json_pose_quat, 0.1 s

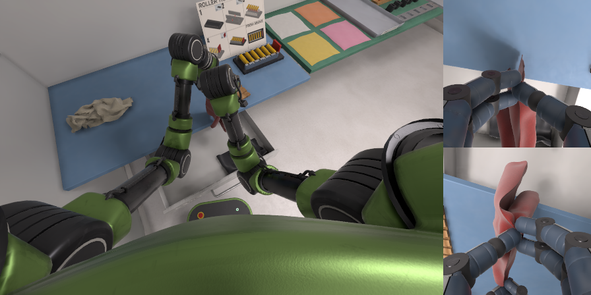R 510 -77 1014, 21 11 -97, -68 73 -7, 0, tips 0 -5 142, 12 7 145, -12 5 144. L 614 -22 1013, 18 9 -98, 42 -91 -1, 0, tips 0 4 141, 12 -5 143, -12 -5 144. Base. Head -9 66. Camera 93 -9 1544, 40 -6 -91, -15 -99 0
{"right": {"position": [0.510, -0.077, 1.014], "rotation": [0.119, -0.366, 0.923, 0.010], "gripper": 0.000, "thumb": [0.000, -0.005, 0.142], "index": [0.012, 0.007, 0.145], "middle": [-0.012, 0.005, 0.144]}, "left": {"position": [0.614, -0.022, 1.013], "rotation": [0.024, -0.972, -0.214, -0.096], "gripper": 0.000, "thumb": [0.000, 0.004, 0.141], "index": [0.012, -0.005, 0.143], "middle": [-0.012, -0.005, 0.144]}, "base": [0.000, 0.000, 0.000], "head": [-0.149, 1.149]}

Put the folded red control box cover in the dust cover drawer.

{"right": {"position": [0.489, -0.112, 1.013], "rotation": [0.136, -0.349, 0.927, 0.011], "thumb": [0.000, 0.017, 0.129], "index": [0.012, -0.011, 0.135], "middle": [-0.012, -0.012, 0.135]}, "left": {"position": [0.595, -0.061, 1.014], "rotation": [0.028, -0.975, -0.192, -0.112], "thumb": [0.000, -0.016, 0.128], "index": [0.012, 0.011, 0.135], "middle": [-0.012, 0.011, 0.135]}}
